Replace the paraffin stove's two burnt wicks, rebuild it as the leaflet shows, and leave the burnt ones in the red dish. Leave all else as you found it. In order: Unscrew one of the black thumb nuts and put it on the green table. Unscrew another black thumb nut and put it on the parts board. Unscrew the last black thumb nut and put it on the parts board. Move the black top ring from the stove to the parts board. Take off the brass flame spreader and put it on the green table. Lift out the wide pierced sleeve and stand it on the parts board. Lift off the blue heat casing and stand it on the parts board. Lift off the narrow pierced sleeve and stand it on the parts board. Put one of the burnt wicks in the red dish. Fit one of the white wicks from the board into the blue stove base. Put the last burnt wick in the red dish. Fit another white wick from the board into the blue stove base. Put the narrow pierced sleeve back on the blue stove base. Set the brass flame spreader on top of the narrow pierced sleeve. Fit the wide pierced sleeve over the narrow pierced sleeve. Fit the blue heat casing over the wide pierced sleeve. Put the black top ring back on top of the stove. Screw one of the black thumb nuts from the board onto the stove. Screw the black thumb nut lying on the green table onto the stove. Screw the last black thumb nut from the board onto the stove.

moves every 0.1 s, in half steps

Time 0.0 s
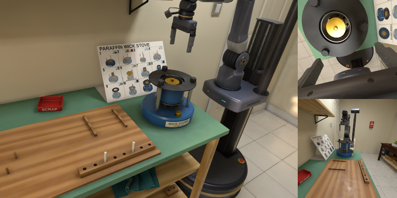C531 R545581499500600501444500583110e618512540

hold
E509500
E531501
E562503
E595504
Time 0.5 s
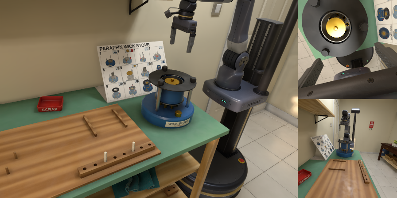C531 R545581499500600501444500583110e618512540

E621505
E637506
E642506
R501500501 E632506
E611505
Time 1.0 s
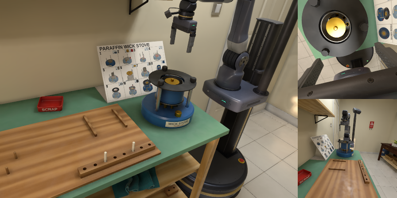C531 R545581499500600501444500583110e618512540

E581504
hold
hold
hold
hold
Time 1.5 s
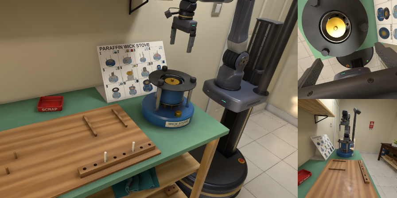C531 R545581499500600501444500583110e618512540

hold
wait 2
B500501499
B499505496
B498511491
R502498500 B496518485
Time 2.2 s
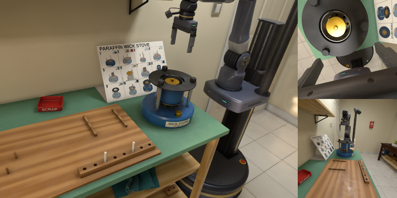C531 R546581499500600500446500584110e620512539

B495525478
B494532473
B493539468
B492545462
B491549458
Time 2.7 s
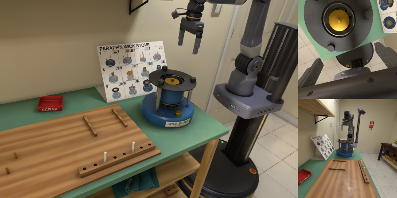C531 R554581496500600500457500590110e631512528

B490554454
B490558451
B490562448
B490565446
B489568442
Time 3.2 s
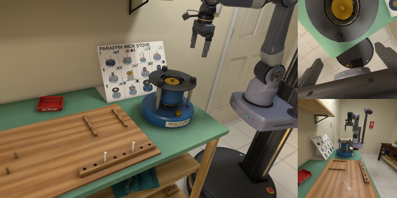C531 R566581490500600500476500597110e647512506

B489569442
B489570441
B489570441
B489570441
B489568443
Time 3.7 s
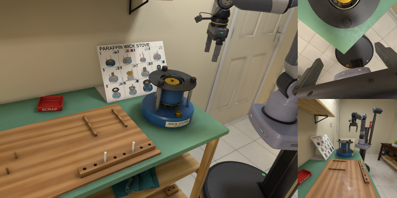C531 R577581479500600500498500600110e660512477

B489564446
B490562448
B490559450
B491554454
B492549458
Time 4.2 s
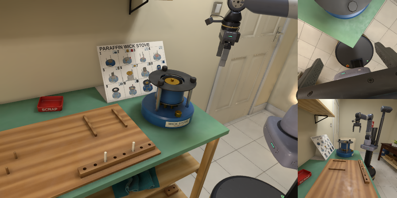C531 R585581469500600500517500599110e666512450

B492544462
B492539467
B494532473
B495526478
B496519484
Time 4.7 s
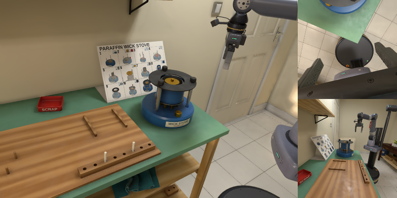C531 R588581462501600500528500596110e666512433

B498512490
B499505496
hold
hold
hold
hold
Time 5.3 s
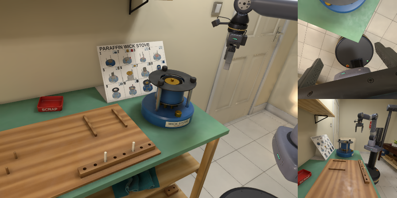C531 R588581461501600500529500596110e666512431

E495499
E475498
E445496
E412495
E384493
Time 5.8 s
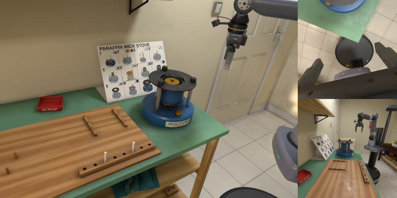C531 R588581461501600500529500596110e666512431

E364492
E357491
E362492
E378493
E404494
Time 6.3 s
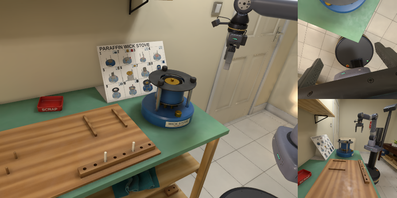C531 R588581462501600500529500596110e666512431

E439496
hold
hold
hold
hold
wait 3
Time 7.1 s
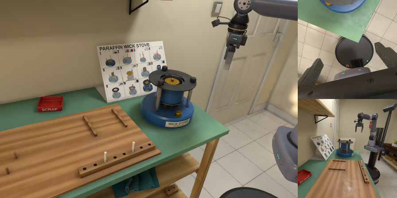C531 R588581462501600500529500596110e666512431

B501502499
B505507496
B510514493
B514520491
B518526488
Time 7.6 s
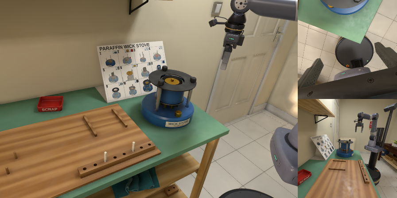C531 R584581460500600500531500595110e661512427

B522532484
B526537481
B529540480
B533545478
B535549476
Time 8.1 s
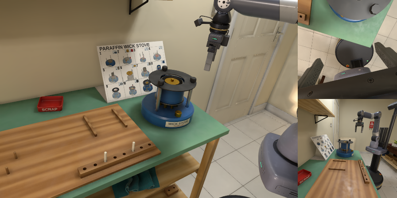C531 R566581453500600500538500593110e641512414

B537552474
B539554473
B540556472
B540556472
B541557472
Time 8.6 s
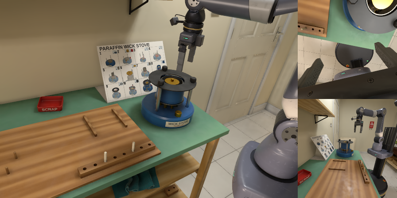C531 R541581444501600500547500588110e611512399

B541557472
B540556472
B539553474
B536550475
B533547477
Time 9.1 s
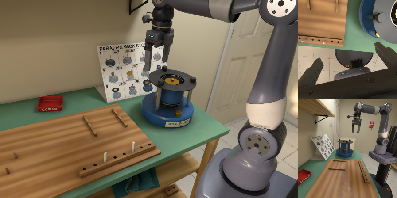C531 R514581439501600500556500583110e579512387

B531543479
B528539481
B524534483
B520529486
B516523488
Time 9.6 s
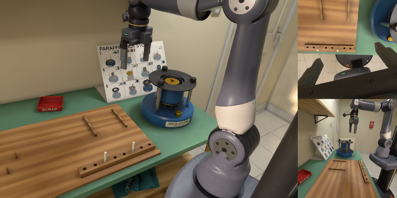C531 R495581437501600500562500579110e557512380

B512517491
B507510495
B503504498
hold
hold
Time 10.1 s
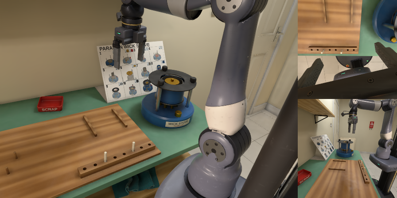C531 R491581437501600500563500578110e551512379

hold
R510504507500510500460
R519510515500524500460
R528514526500538500460
R534518532500550500460
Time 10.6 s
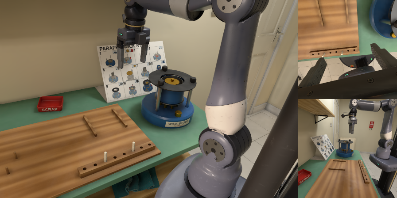C531 R494583440501600500575500566090e552512380

R539522535500556500460
R542524538500558500460
R542524538500558500468
R541524536500558500500
R541524536500558500500
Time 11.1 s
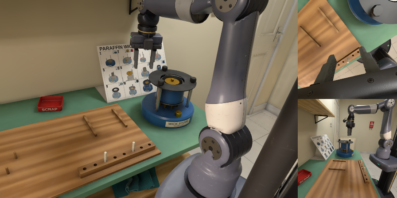C531 R505590450500600499599500516045e553513383

R541522536503556499500
R542522538503556499500
R541522536500558500500
R541524536500558500500
R541522536500556500500
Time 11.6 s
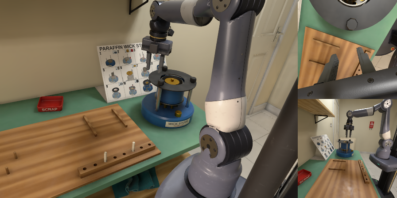C531 R517596461500600500592500462040e554514388

R541522536500556500500
R536520533500552500500
R530516524501540498500
R521510516503526499500
R510504507502514501500
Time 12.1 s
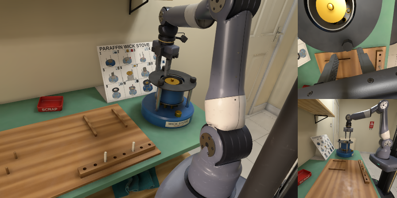C531 R525601469500600500568500427040e554515394

R503502502500504500500
R500500500
hold
hold
hold
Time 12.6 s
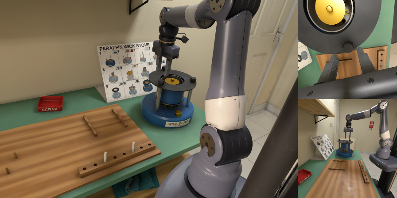C531 R525602469500600500567500426040e554516394

R501516498500498500500
R502532497500496500500
R501544498500494500500
R503546499
R503542499
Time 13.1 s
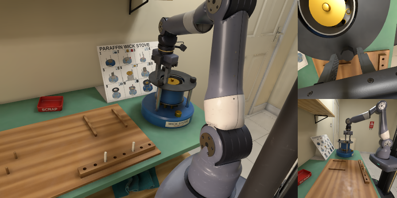C531 R526612469500600500569500428040e553517397

R501534498
R500518500
hold
hold
R501498498500500500481
hold
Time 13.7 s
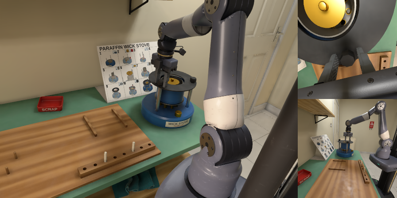C531 R526615468500600500569500428035e553517398

hold
hold
hold
hold
R501500498500500500492
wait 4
R500500500500456500500
R500500500500412500500
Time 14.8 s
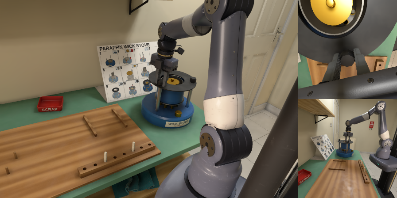C531 R526615468500600500584500446028e553517398

R501500498500400500500
R501500498500398500500
R501500498500398500500
R501500498500398500500
R501500498500396500500
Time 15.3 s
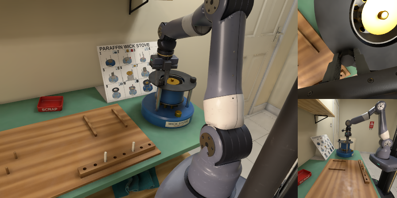C531 R526615469500600500592500539028e553517398

R503500499500398500500
R503500499500398500500
R503500499500400500500
R503500499502398501500
R503500499502398501500
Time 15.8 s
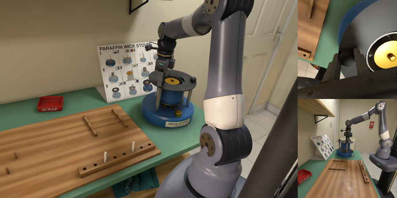C531 R525615468500600500519500598028e553517398

R503500499500398500500
R504500501501398498500
R504500501501400498500
R504500501503398499500
R503500502503396499500
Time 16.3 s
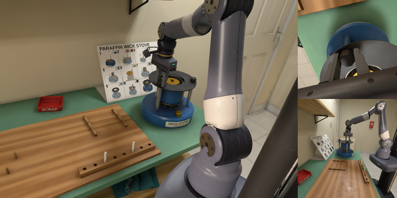C531 R526615468500600499429500571028e553517398

R503500502503398499500
R503500502502398501500
R503500502502402501500
R503500502502432501500
R502500501502466501512
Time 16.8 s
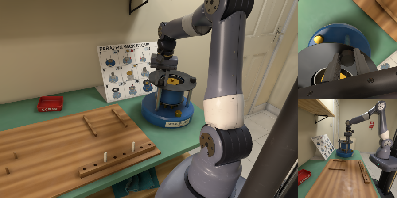C531 R526615468500600500400500499029e553517398

R502500501502486501500
R502498501
hold
hold
hold
R500500500500546500500
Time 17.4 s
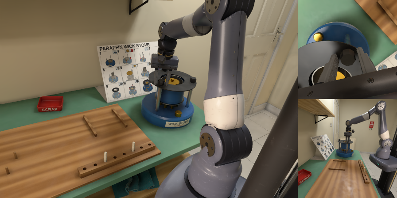C531 R526615468500600500400500495040e553517398

R500500500500592500500
R500500500500606500500
R501500498500606500500
R501498498499608502500
R500498500499606502500
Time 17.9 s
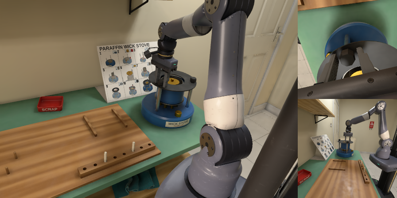C531 R526615468500600500438500579040e553517398

R500500500500608500500
R501500498498606499500
R501498498500608500500
R500500500500608500500
R501500498499606502500
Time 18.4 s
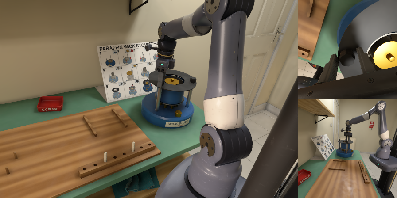C531 R526615468500600500536500593040e553517398

R501500498499608502500
R501498498500608500500
R500498500500608500500
R500498500500606500500
R500500500500606500500
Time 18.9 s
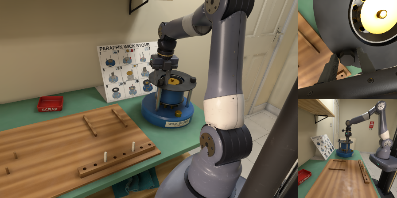C531 R526615468500600500598500518040e553517398

R501500498499608502500
R501500498499608502500
R503498499500606500500
R500500500500608500500
R500500500500608500500
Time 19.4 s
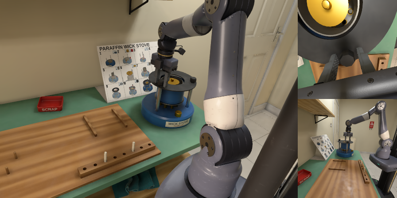C531 R526615468500600500567500425040e553517398

R500500500500608500500
R501498498500606500500
R501498498500608500500
R501500498500606500500
R500500500500602500500
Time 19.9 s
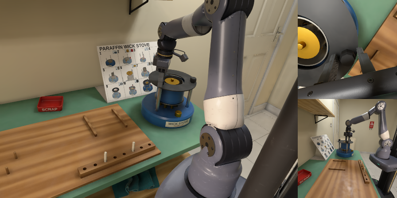C531 R526615468500600500471500404040e553517398

R500500500500580500500
R501498498500554500500
R501498498502528501500
hold
R500500500500500500500
